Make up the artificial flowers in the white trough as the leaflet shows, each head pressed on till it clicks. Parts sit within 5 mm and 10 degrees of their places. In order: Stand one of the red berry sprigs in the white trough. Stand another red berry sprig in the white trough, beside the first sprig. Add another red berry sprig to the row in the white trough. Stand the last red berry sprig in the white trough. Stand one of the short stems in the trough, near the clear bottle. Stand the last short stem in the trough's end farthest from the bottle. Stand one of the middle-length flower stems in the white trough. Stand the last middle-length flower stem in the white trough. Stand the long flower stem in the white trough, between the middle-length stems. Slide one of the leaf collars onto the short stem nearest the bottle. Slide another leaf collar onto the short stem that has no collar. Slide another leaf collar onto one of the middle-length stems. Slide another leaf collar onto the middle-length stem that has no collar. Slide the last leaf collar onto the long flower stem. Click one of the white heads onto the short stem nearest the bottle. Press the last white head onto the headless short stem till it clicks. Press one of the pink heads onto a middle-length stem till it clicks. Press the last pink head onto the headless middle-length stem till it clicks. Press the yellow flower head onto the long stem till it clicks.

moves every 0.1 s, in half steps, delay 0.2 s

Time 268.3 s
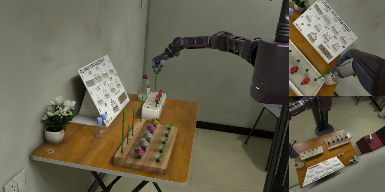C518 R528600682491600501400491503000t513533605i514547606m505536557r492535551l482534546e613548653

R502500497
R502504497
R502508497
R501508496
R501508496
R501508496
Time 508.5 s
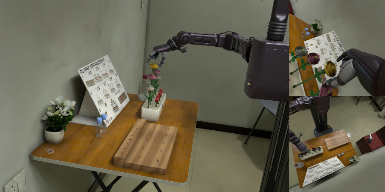C518 R522581656466594510410471468042t513502605i513577605m505537563r492533555l482533550e624549667

hold
hold
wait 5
R506498494
R514496490
R535490480504500501500
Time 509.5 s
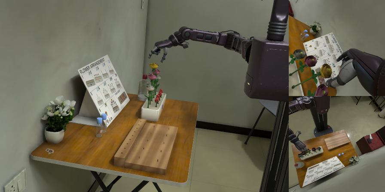C518 R524576656466594510410471468042t513502605i513577605m505537563r492533555l482533550e625548667

R556486469509500501500
R578482458516500501500
R589480451519500503500
R584480455518500502500
R567486463512500500500
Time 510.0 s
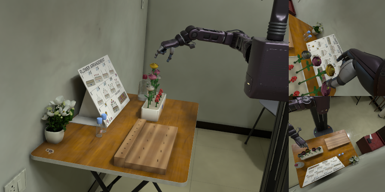C518 R533574651466593515410472467042t513502605i513577605m505537563r492533555l482533550e634546667

R541492477506500499500
R520496487e521502497
Re506506499
hold
hold
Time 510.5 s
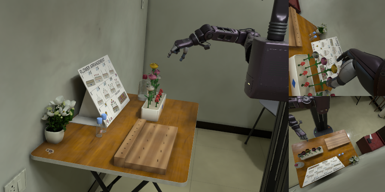C518 R548571644464590524410474464042t513502605i513577605m505537563r492533555l482533550e646543665

R499500497
hold
hold
hold
hold
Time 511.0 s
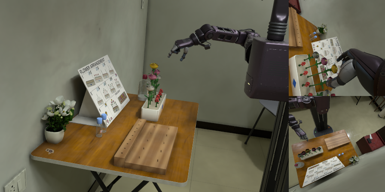C518 R548570644465590524410474464042t513502605i513577605m505537563r492533555l482533550e646544665

hold
hold
hold
hold
hold
